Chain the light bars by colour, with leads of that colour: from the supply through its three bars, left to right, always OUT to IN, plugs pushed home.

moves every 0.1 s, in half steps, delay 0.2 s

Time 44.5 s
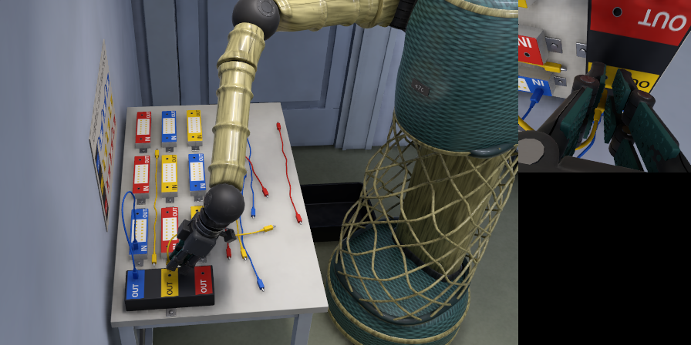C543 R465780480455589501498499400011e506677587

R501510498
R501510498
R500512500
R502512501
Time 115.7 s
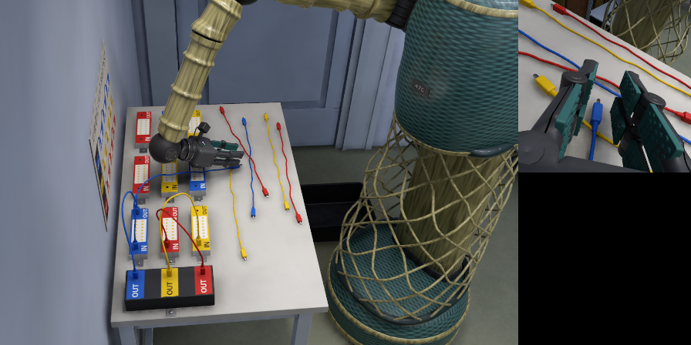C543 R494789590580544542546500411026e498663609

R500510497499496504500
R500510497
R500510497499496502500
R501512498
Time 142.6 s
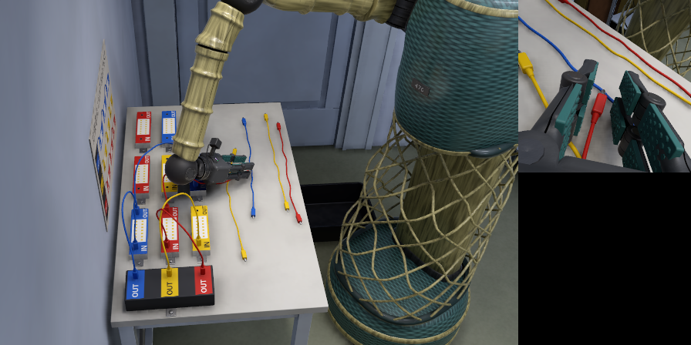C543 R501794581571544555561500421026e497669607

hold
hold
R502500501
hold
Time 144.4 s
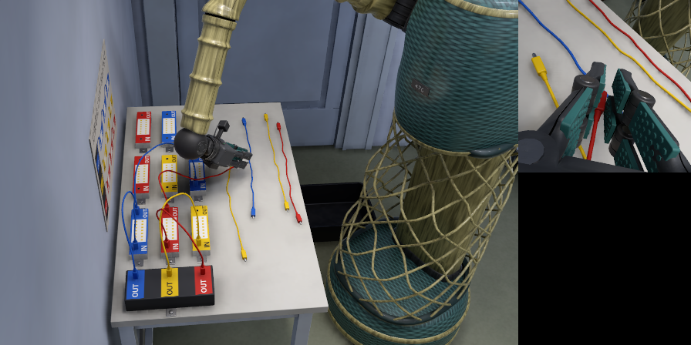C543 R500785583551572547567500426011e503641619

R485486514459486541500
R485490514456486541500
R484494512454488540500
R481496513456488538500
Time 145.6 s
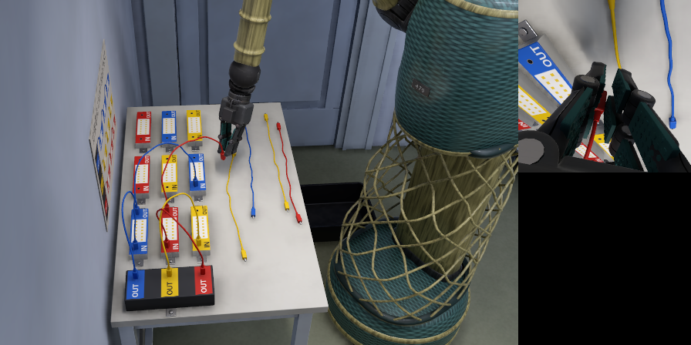C543 R487782589478591465585500447011e522613622

R389498488499500502500
R397498487
R401498485
R400500484e451576601
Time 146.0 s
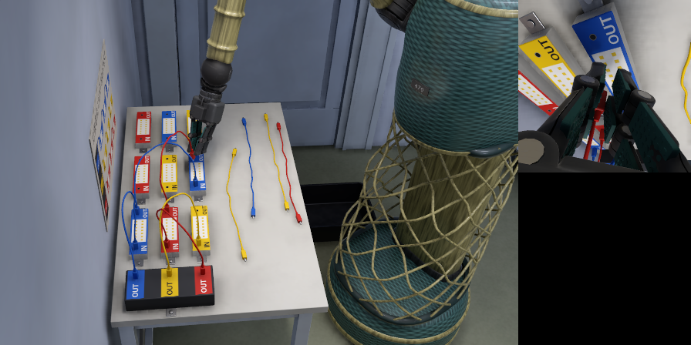C543 R463781587477590463585500448011e508622651

R395500474e457582571
R396500454e457584540
R426500427e468560482
R457504409e477538438
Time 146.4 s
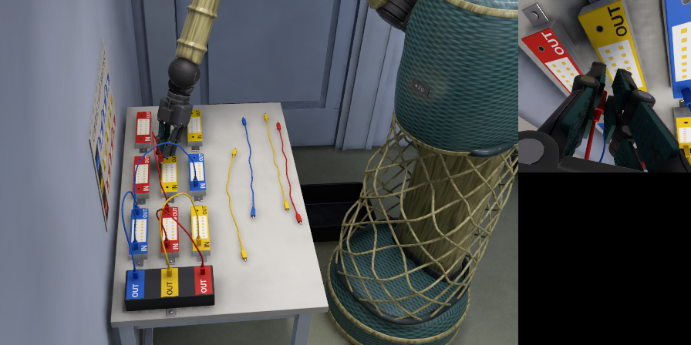C543 R440781582478590463585500448011e497641669

R484516427e486524432
R499524459e491518455
R502518486e496510478
Re499502492
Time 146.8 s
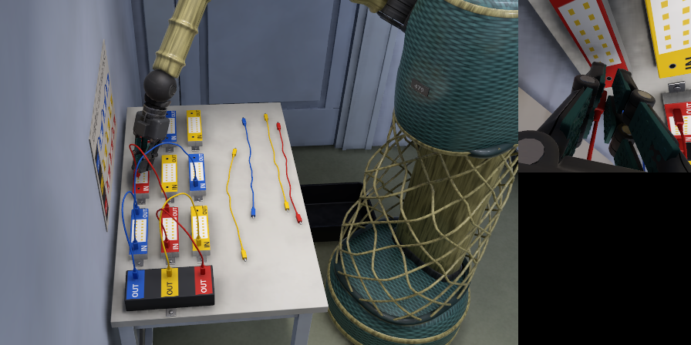C543 R431783566477590463585500448011e494648658

hold
hold
hold
R503500500
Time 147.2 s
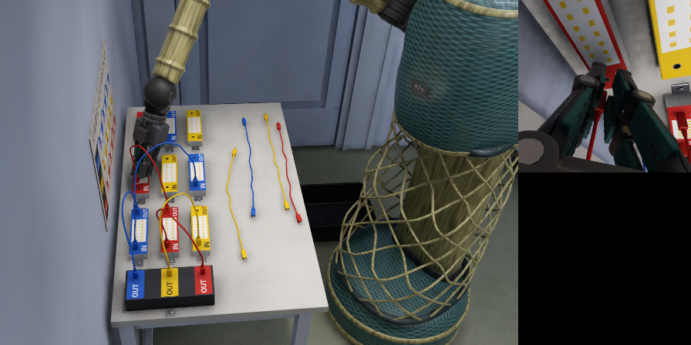C543 R431785566477590462585500448011e493648657

hold
hold
hold
R501502498
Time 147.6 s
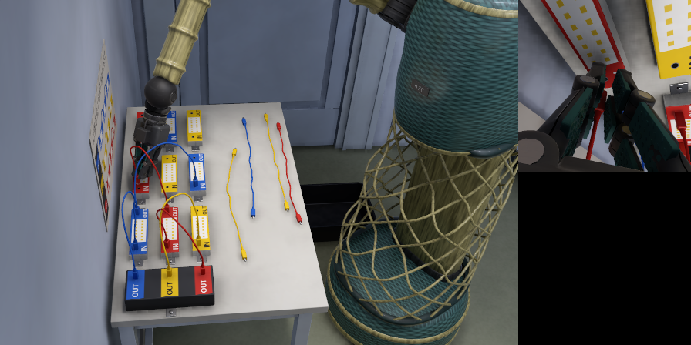C543 R431785565477590462585500448011e493648657

R501508496
R501510496
R501510498
R503510500
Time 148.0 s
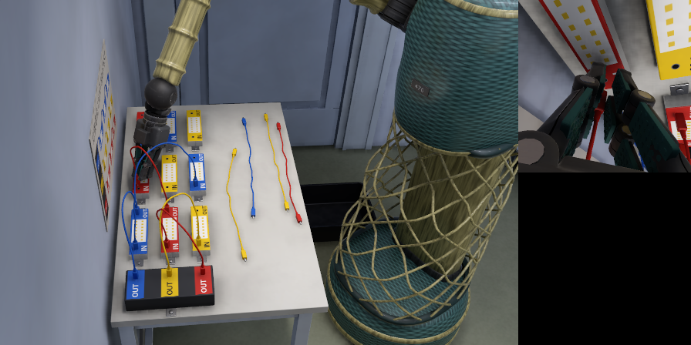C543 R432786565477590462585500448011e493649656

R503510500
R500510500
R500510500
R502512501503502500500e497508497
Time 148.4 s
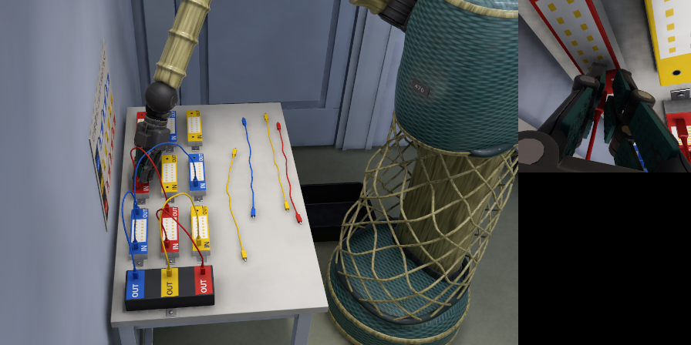C543 R432789565477590462585500448011e493650655

R502514501e495510496
R502516501505500497500e497508495
R502518501507500495500e495514493
R502520501509500492500e494518492
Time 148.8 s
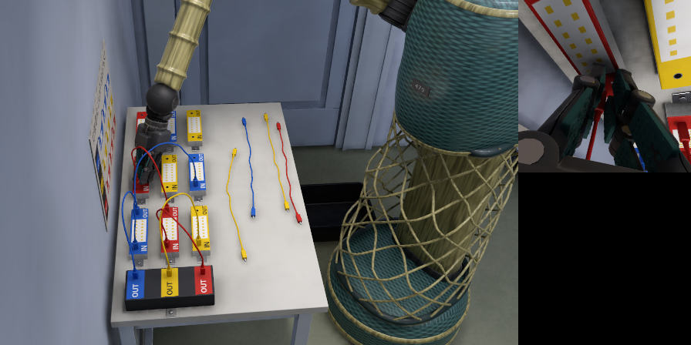C543 R432789565476590463585501447011e492651654

R500522503514500491500
R502520501515500489500
R503524503514500491500
R502530501
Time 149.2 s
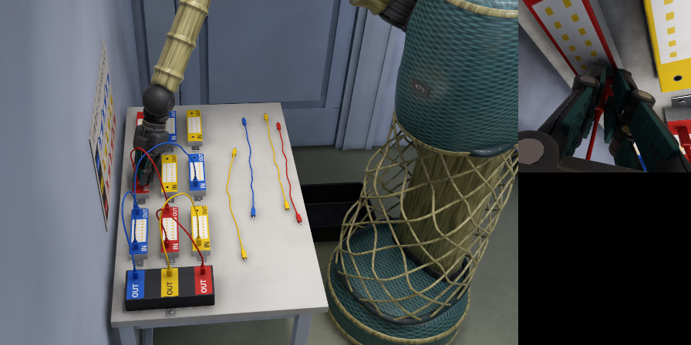C543 R432790565480593469585500447011e492653653

R502534501
R500538503507500495500
R497504497500500500500
hold
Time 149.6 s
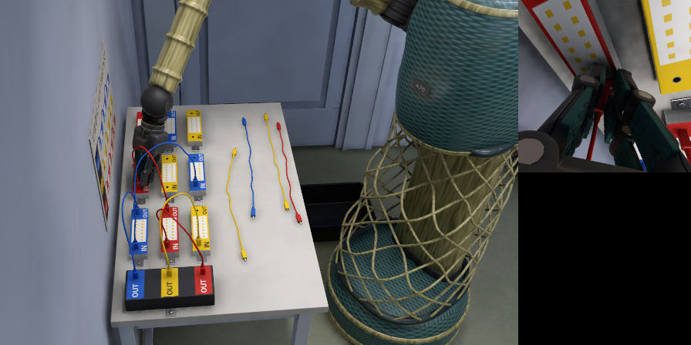C543 R432791565481594470585500448011e491654652

hold
hold
R497504497
hold
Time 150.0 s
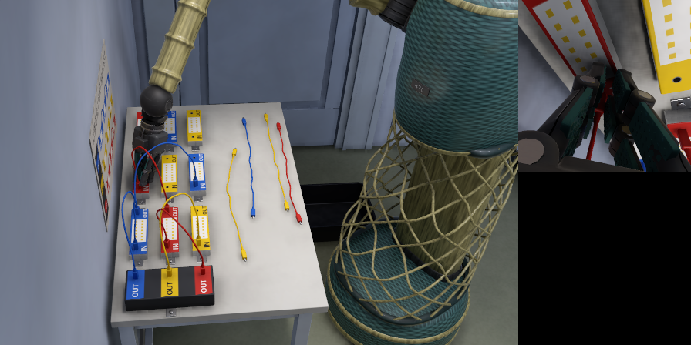C543 R432791565481594470585500448011e492653653

hold
R497506497
R497508497
hold
hold
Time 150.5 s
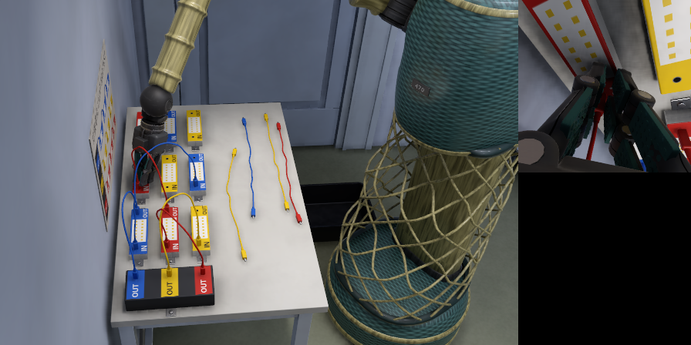C543 R432791565481594470585500448011e491653653

R498502499
hold
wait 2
R500500500
hold
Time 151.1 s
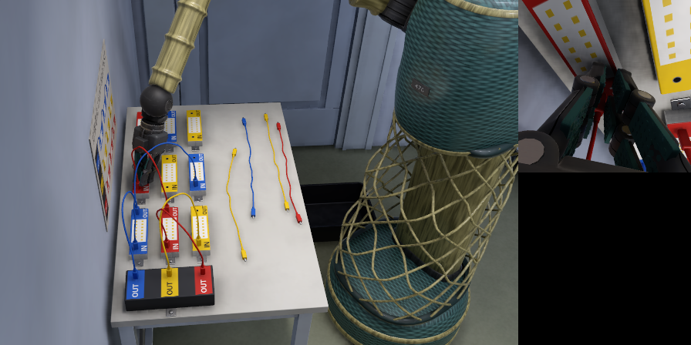C543 R432791565481594470585500448011e492653653

hold
hold
R500500500500500500515
hold
hold
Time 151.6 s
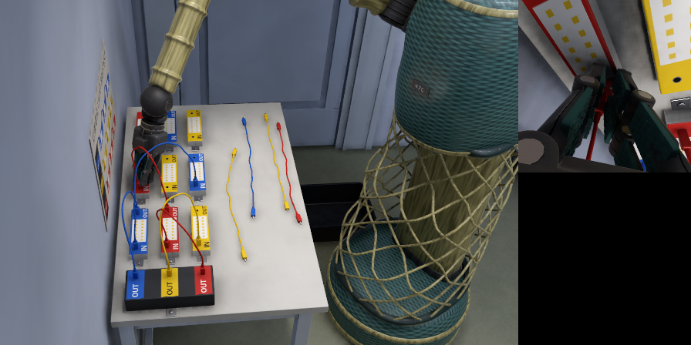C543 R432791565482594470585500448011e492653653

hold
hold
R503490503
R506474511
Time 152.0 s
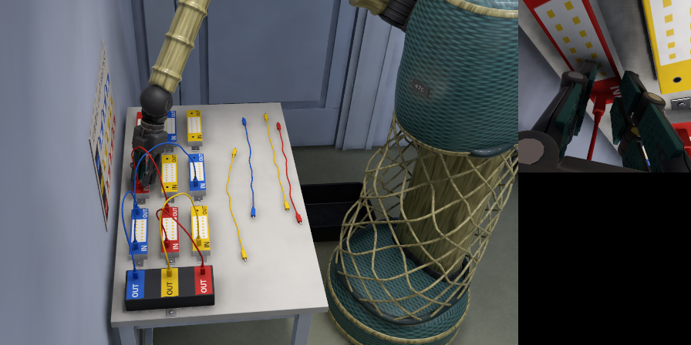C543 R432790565481594470585500448026e492653653

R508458539
R513448573
R539458582
R573480572e533438547
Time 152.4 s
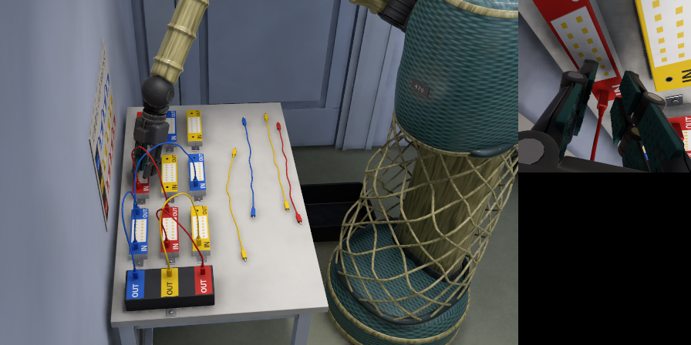C543 R433783574481594470585500447026e495646662

R600494547
R615498526
R620498515
R619498513
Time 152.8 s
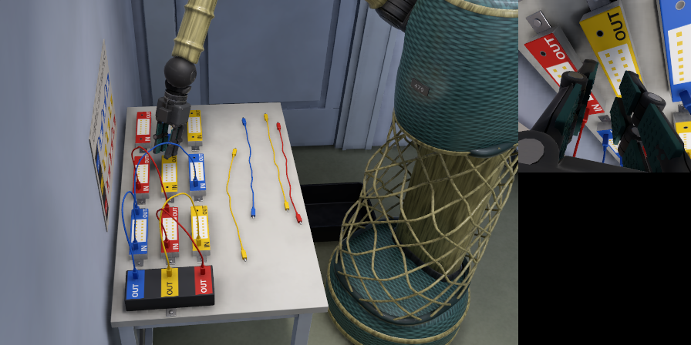C543 R455780586481593469585500448026e503630663

R607500511
R597502508e560448377
R592502504503502497500e563460374
R589502493508512494500
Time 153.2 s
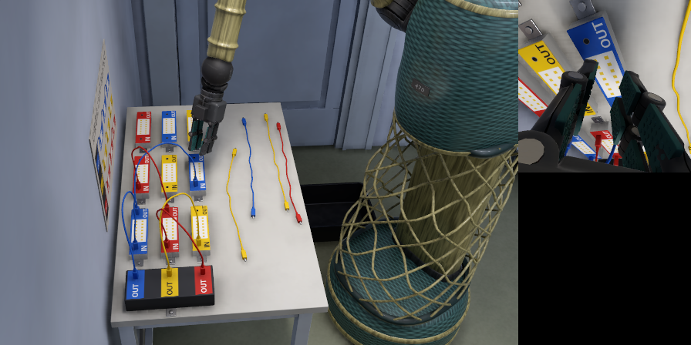C543 R475780589481593470585501447026e517614636

R585502482515526489500
R569500476520540483500
R552498474521548479500
R542498473520550475500
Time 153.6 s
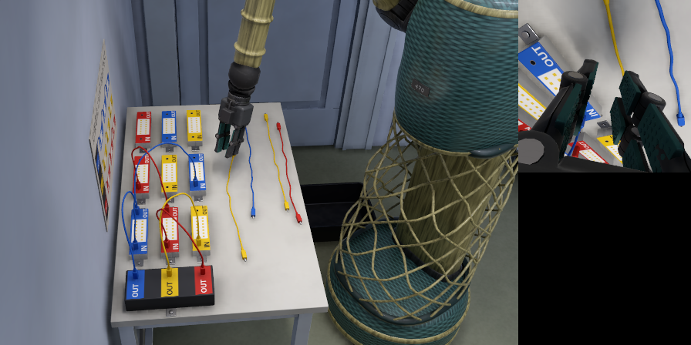C543 R493780586483597482574501432026e529609614

R538498469518550470500
R535498467515550471500
R533498465514552469500
R532498464509552468500
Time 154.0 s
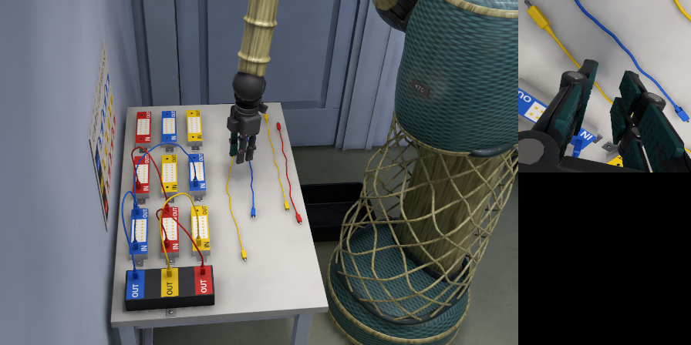C543 R502780580499600500543500410026e525611619

R529498464508550467500e446542546
R526500467503550466500e445546550
R525502469501552466500e447546555
R524502470496552468500e447548560
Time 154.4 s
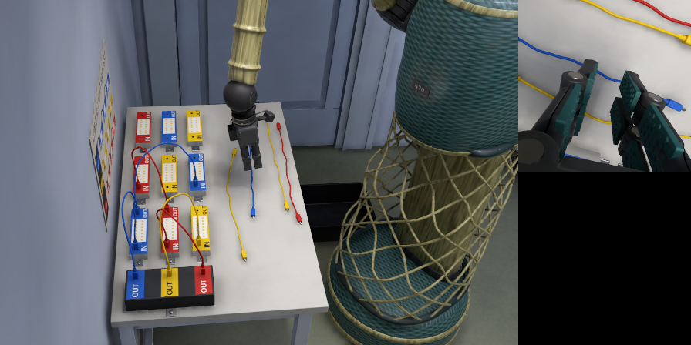C543 R509779573523597502506501400026e515618626

R524500470494552468500e448550569
R522500472489552467500e450554578
R521502476485552468500e452558588
R520504477483552471500e453564600
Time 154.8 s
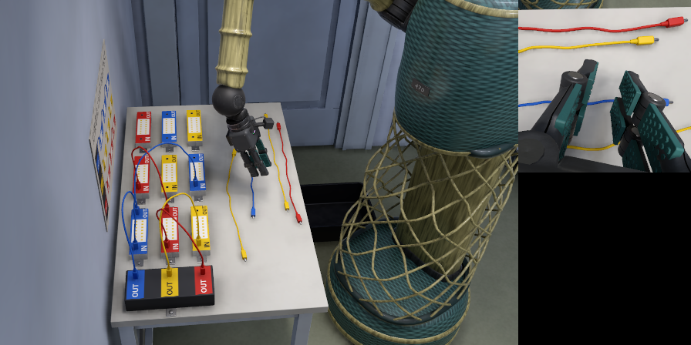C543 R514780566543589486468501405026e505628639

R521502479483552471500e455572609
R523502480478552473500
R523504480476552476500
R524506484475550480500
